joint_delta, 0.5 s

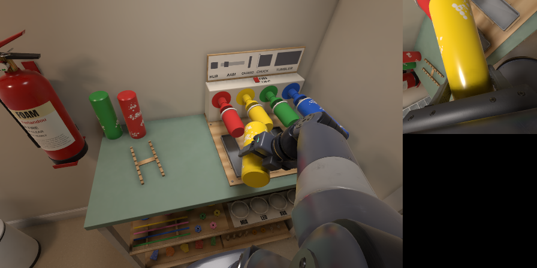R joints 38 -10 118 32 60 -21, 337 -89 189, 47 21 -86, -41 -81 -42, 72. Torso joints 407. Base. Head -12 44. Camera 20 136 637, 70 -15 -69, -21 -98 0

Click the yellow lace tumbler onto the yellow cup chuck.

R591613461446418171490
